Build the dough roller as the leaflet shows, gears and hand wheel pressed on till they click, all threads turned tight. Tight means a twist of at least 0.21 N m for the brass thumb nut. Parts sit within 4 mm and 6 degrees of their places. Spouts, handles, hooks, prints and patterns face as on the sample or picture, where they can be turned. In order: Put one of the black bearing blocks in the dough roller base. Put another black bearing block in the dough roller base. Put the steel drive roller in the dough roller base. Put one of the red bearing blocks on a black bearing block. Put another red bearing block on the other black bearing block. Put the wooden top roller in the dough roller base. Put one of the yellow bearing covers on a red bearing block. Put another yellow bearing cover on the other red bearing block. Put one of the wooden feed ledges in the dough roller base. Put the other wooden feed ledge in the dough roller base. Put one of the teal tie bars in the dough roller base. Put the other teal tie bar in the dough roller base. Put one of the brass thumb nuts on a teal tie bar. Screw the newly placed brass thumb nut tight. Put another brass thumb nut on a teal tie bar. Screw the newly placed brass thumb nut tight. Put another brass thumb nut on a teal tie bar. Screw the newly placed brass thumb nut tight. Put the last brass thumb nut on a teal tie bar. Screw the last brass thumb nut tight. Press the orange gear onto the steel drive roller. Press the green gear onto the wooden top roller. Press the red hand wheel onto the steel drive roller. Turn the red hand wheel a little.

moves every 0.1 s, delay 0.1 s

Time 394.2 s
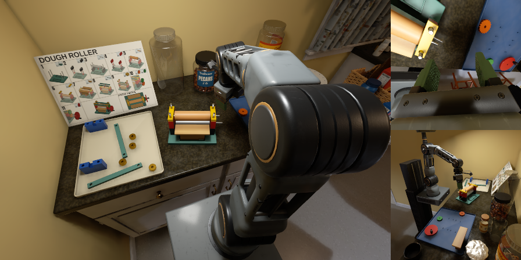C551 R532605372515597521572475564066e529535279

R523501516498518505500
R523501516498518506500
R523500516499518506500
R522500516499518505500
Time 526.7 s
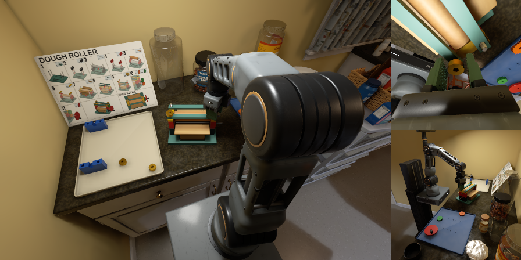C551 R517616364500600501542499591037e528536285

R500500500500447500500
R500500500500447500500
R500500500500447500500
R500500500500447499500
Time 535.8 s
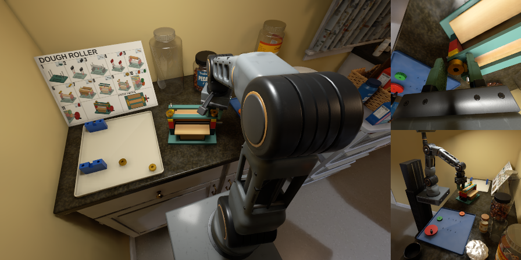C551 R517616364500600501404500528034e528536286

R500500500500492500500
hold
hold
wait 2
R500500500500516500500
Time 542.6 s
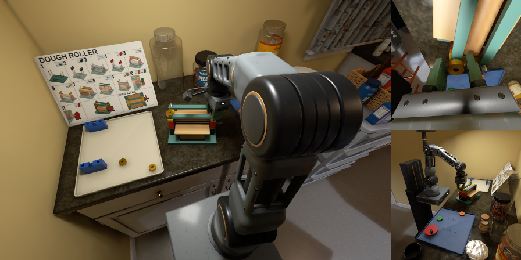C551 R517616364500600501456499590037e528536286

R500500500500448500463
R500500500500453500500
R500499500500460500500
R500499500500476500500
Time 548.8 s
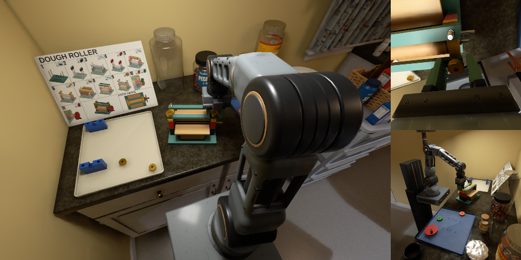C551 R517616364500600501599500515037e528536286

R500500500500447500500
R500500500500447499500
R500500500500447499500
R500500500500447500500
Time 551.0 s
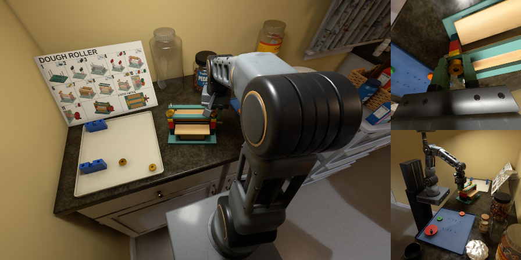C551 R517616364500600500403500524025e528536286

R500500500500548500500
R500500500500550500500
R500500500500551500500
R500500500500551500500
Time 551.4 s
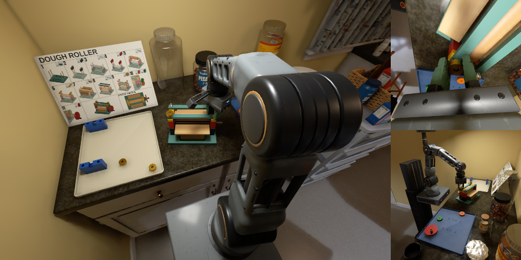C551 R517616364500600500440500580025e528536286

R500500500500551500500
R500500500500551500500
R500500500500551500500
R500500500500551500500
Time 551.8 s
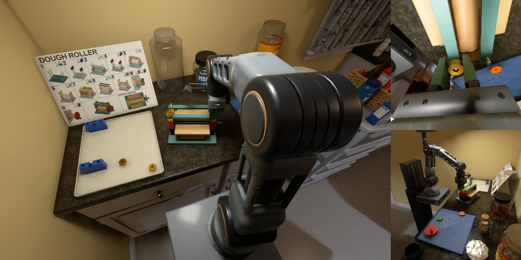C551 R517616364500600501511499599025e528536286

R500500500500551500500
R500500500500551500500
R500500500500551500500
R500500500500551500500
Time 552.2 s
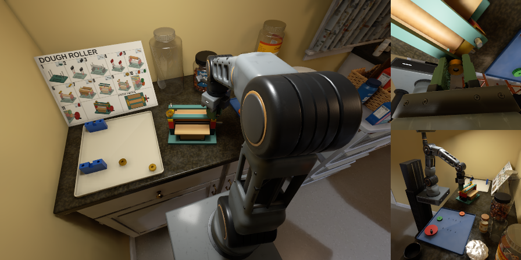C551 R517616364500600501582500557025e528536286

R500500500500551500500
R500500500500551500500
R500500500500551500500
R500500500500551500500
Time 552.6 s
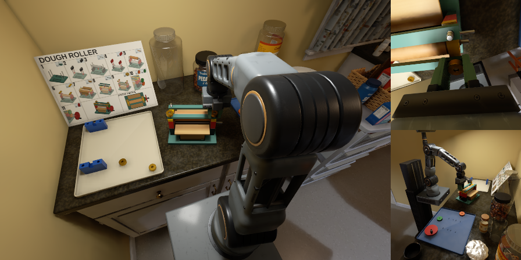C551 R517616364500600500600500494025e528536286

R500500500500550500500
R500500500500546500500
R500500500500540500500
R500500500500533500500
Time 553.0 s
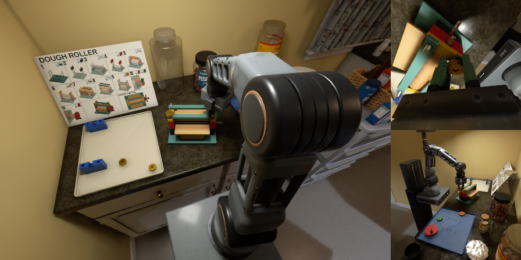C551 R517616364500600500565500424025e528536286

R500500500500529500500
R500500500500526500500
R500500500500526500500
R500500500500526500500
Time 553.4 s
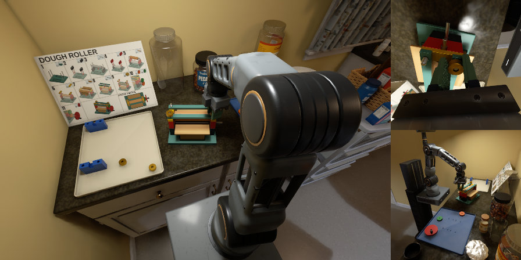C551 R517616364500600500533500406025e528536286

R500500500500526500500
R500500500500526500500
R500500500500526500500
R500500500500526500500
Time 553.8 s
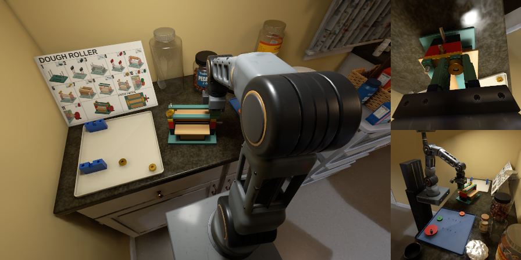C551 R518616364500600500495500400025e528536286

R500500500500525500500
R500500500500498500500
hold
hold
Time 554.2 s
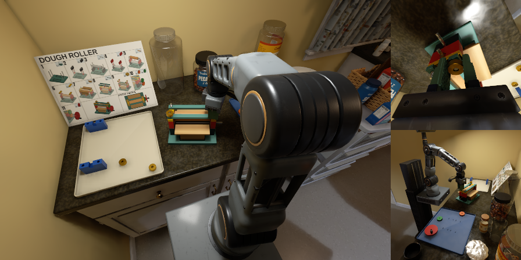C551 R518616364500600500473500404025e528536286

hold
hold
R500500500500504500500
R500500500500509500500
R500500500500508500500
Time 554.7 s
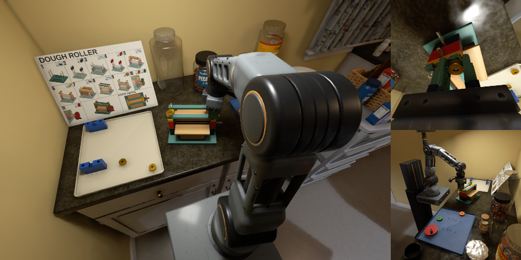C551 R517616364500600500474500403025e528536286

hold
R500500500500503500500
hold
hold
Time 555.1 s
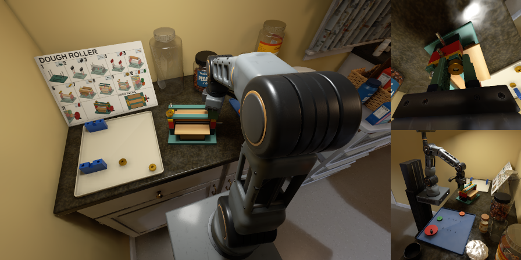C551 R517616364500600500470500405025e528536286

R500500500500502500512
hold
hold
R500500500500501500500
hold
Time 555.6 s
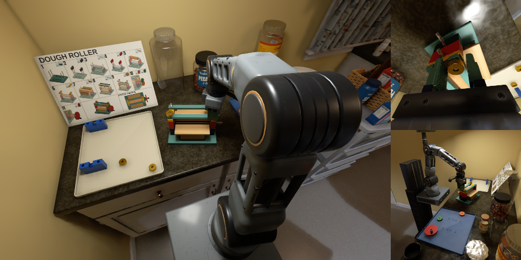C551 R517617364500600500469500405037e528536286

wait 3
R500492500
R498484499500499500500
R490482496500494500500
R481485492500489500500
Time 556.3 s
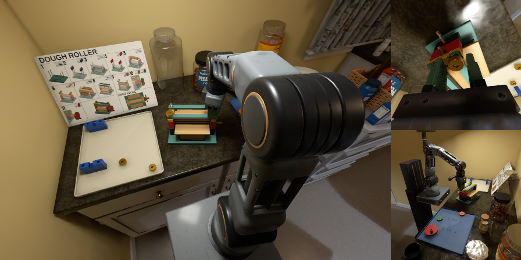C551 R517613364500600500469500405037e528536285

R474489490500485500500
R470493487500482500508
R468496487500481500500
R467499487500481500500
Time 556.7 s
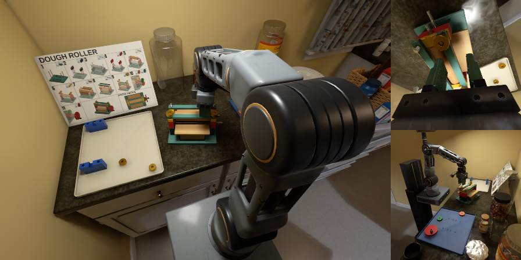C551 R507608359500600501490501401037e528536281

R467500487499481500500
R468500486499482501500
R468500486500482501500
R467500486500481500500
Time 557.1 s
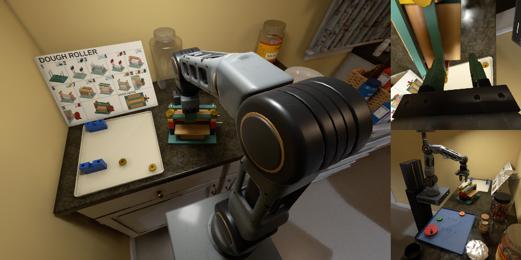C551 R493608354500600500518500402045e527535280

R467500487500481500500
R467501487500481501500
R468500487500481501500
R468500487499481500500
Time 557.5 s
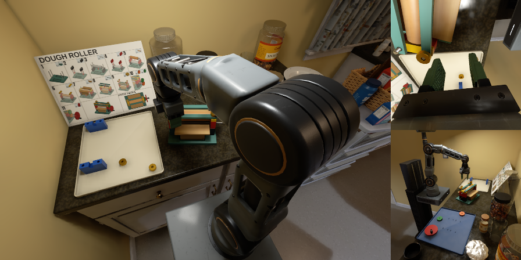C551 R479608348500600501545501411045e525536281

R467500487499481500500
R467500487500482501500
R467501486500482501500
R468504486500481500500
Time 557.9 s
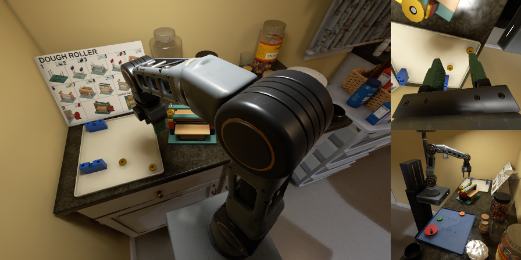C551 R464608342500600500568500427045e521536283

R467509487500481500500
R467515487500481501500
R468523487500481501500
R468530486500481500500
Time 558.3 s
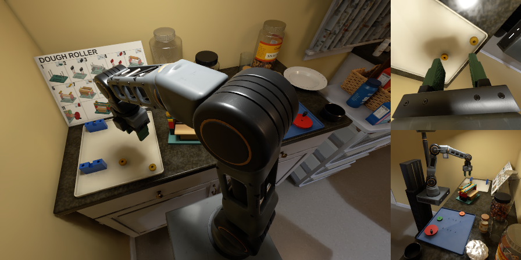C551 R450612336500600501586500449045e514538286

R468534486499482500500
R469535487499482500500
R473531489500484501500
R479526491500488501500
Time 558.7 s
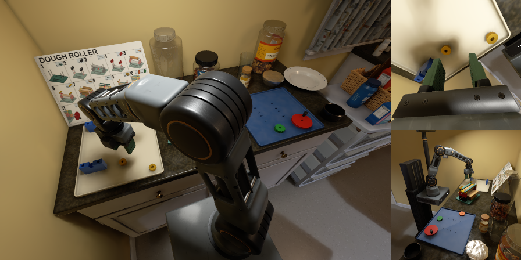C551 R436626330501600500597499475045e502542290

R487521495500493501500
R494517498500497500500
R499509500500499500500
hold
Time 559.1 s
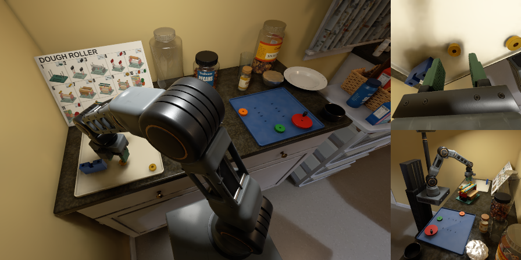C551 R430635328500600500599500487045e495546292

hold
hold
R499505501
R499512501
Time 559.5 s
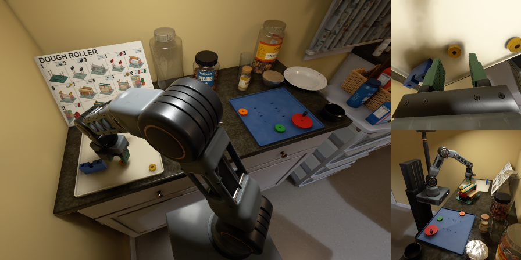C551 R430636328500600500599500488045e495546292

R499519502
R500523502
R500520501
R500514500
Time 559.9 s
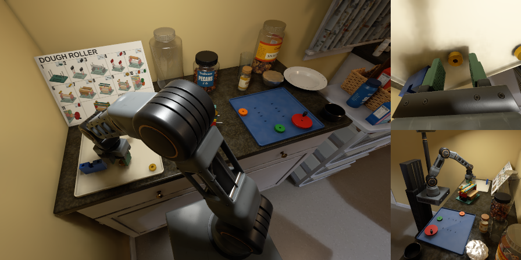C551 R429643328500600500599500487045e492548294

R500507500
hold
hold
R500499500500501501460
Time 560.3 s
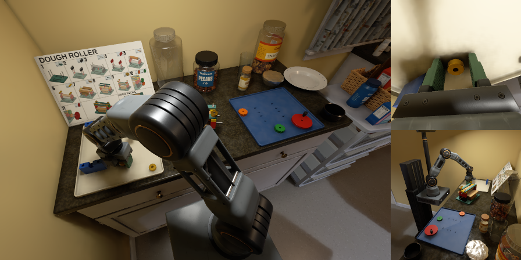C551 R429647328500600500599500487045e490549295

R500499500500501500460
R501500500500500500460
hold
R500500500500500500464
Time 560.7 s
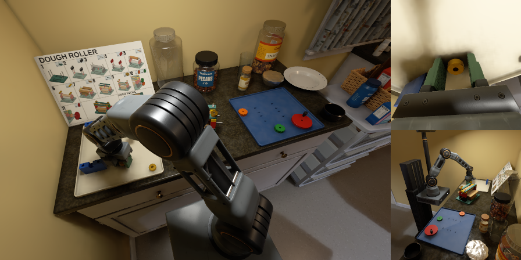C551 R429647328500600500599500487036e490549295

hold
hold
hold
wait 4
R500492500
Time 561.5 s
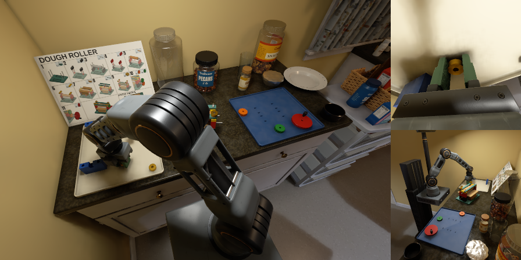C551 R429647328500600500599500487025e490549295

R501484501500498500500
R505477505500495500500
R509472510500491500500
R513467514500486500500
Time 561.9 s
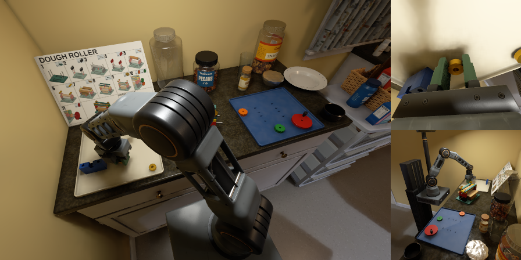C551 R430641329500600500600500490025e493547294

R515464516500483500500
R517465518500482500500
R517467518500482500500
R517472518500482499500
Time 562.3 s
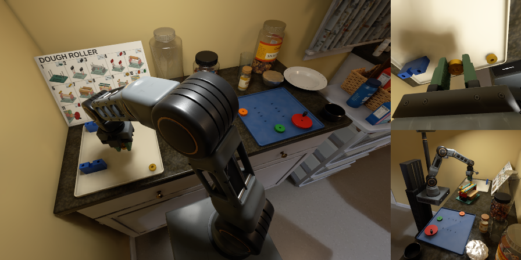C551 R436627336499600500599501514025e501543293

R517477518500482499500
R517484518500482500500
R517489518500482500500
R516492518500482500500
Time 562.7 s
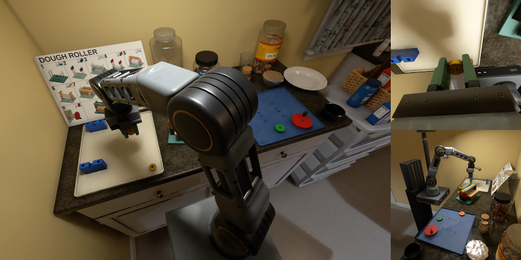C551 R444616344499600500592501540025e506541293

R516494519500482500500
R517495519501482500500
R517494518501482500500
R517494518500481500500
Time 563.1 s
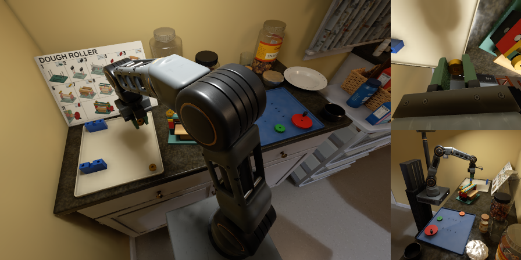C551 R451614352499600500578500563025e509541294

R517494518500481499500
R517495518500482499500
R517495518500482500500
R517494518500482500500
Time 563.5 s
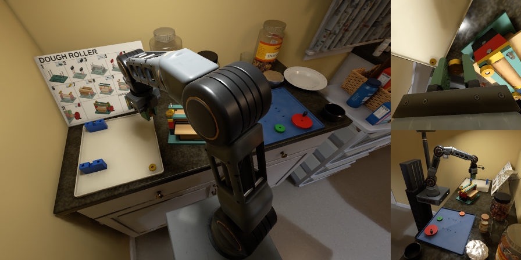C551 R458611359500600500557500582025e511541296

R517494518500482500500
R517494518501482500500
R517494518501482500500
R517494518500482500500
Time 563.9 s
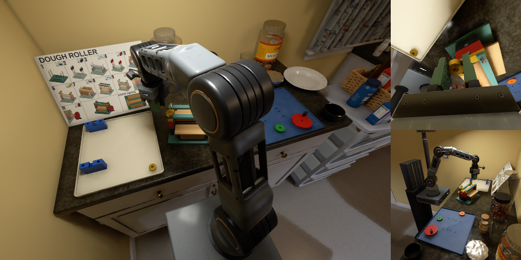C551 R466609367500600500533500594025e512541299

R516495518500482500500
R515498516500484500500
R512501513500486500500
R508507508500491500500
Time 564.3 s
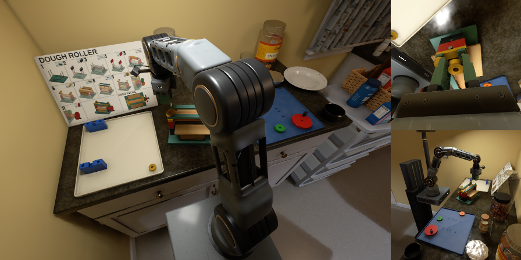C551 R473607375500600500508500600025e514542302

R503511504
R501508501
hold
hold
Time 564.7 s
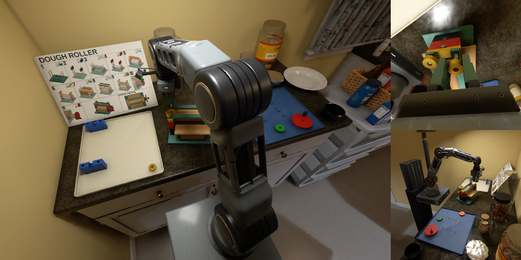C551 R475610377500600500500500600025e514543304

hold
R500501499
R500503499
R500504500
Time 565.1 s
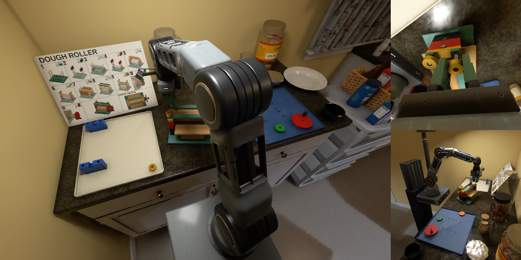C551 R475610377500600500500500600025e514543304

R500505500
R501505500
R501505500
R500505500
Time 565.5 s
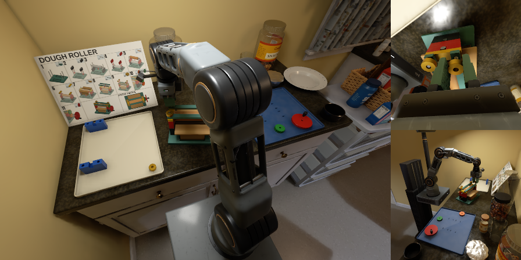C551 R475613377500600500500500600025e513543304

R500505500
R500505500
R500504500
R500503500
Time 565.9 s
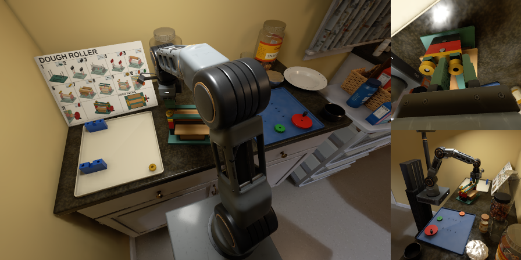C551 R475615377500600500500500600025e513544305

hold
hold
R500501500500518500500
R500501499500536500500
R499501499500547500500
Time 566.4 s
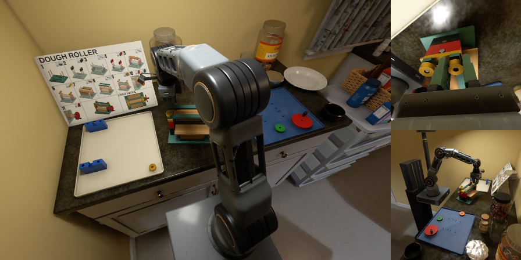C551 R475615377500600500510500600025e513544305

R499501499500553500500
R499501499500556500500
R499501499500556500500
R499501499500556500500
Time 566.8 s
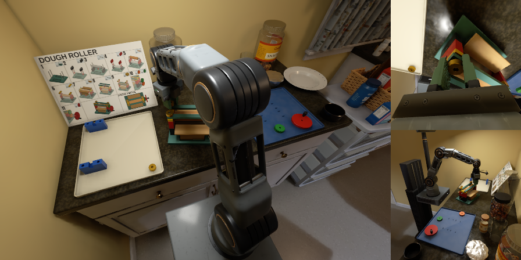C551 R475615377500600500575500566025e513544305

R499501499500556500500
R499501499500556500500
R499501499500557500500
R499501499500557500500
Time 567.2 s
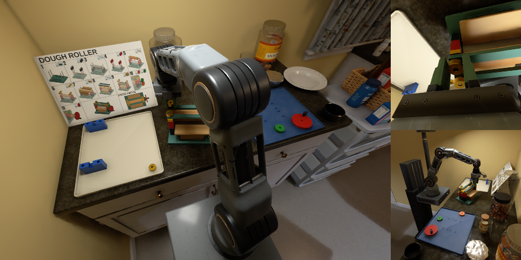C551 R475615377500600501599500490025e513544305

R499501500500556500500
R499501500500556500500
R499501500500557500500
R499501500500557500500
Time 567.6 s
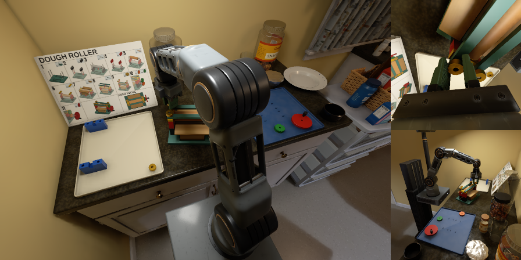C551 R475615377500600501559500419025e513544305

R499501500500556500500
R499501500500556500500
R499501500500555500512
R499501500500551500500
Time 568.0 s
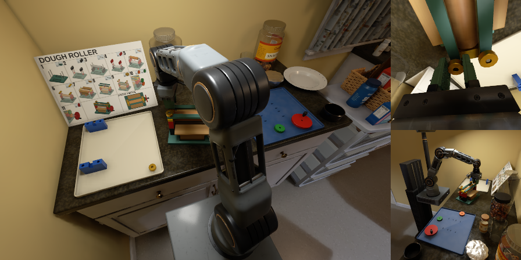C551 R475615377500600500480500402025e513544305

R499501500500543500500
R499501500500526500500
hold
hold
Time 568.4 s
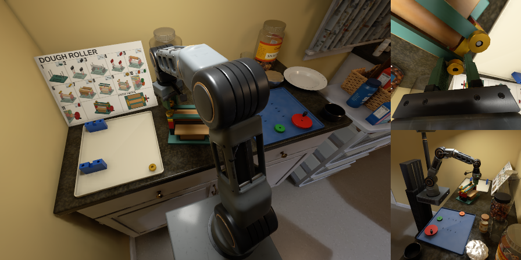C551 R475615377500600500428500430036e513544305

hold
hold
hold
R500499500500484500500
R500499500500466500500
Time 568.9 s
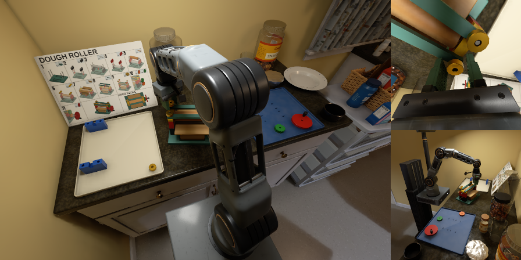C551 R475616377500600500430500429037e513544305

R500499500500455500500
R501499500500450500500
R501500500500448500500
R500500500500447500500
